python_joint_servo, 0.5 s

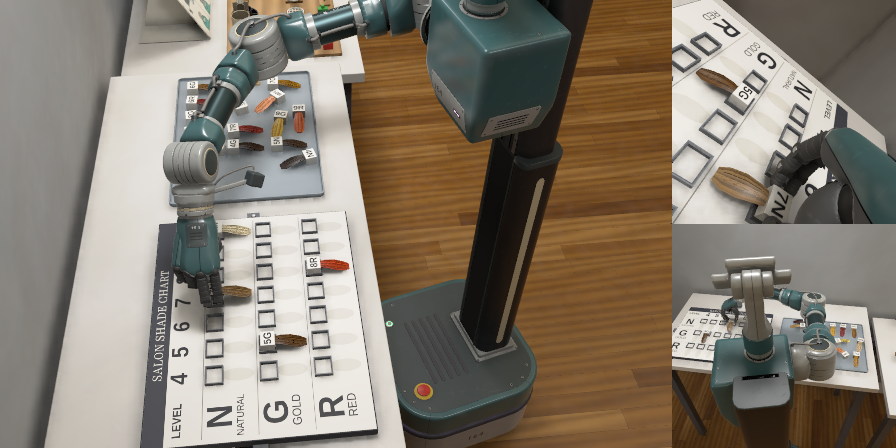R joints 78 13 -85 71 91 -53 -22, 594 142 50, 0 0 -100, 26 97 0, 23, tips 15 28 124, 24 66 125, 6 67 125, -10 42 56, -22 42 51. Torso joints 678. Base. Camera 669 978 1070, -23 -65 -73, -94 34 0
arm.servo_j([1.359, 0.223, -1.479, 1.233, 1.584, -0.930, -0.381])
arm.gripper.move(0.023)
arm.move_thumb(0.015, 0.028, 0.124)
arm.move_index(0.024, 0.066, 0.125)
arm.move_middle(0.006, 0.067, 0.125)
arm.move_ring(-0.010, 0.042, 0.056)
arm.move_little(-0.022, 0.042, 0.051)
torso.move(0.678)
base.move(0.000, 0.000, 0.000)

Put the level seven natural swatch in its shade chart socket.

arm.servo_j([1.341, 0.219, -1.483, 1.223, 1.575, -0.919, -0.391])
arm.gripper.move(0.022)
arm.move_thumb(0.015, 0.027, 0.124)
arm.move_index(0.024, 0.067, 0.125)
arm.move_middle(0.006, 0.068, 0.125)
arm.move_ring(-0.010, 0.042, 0.057)
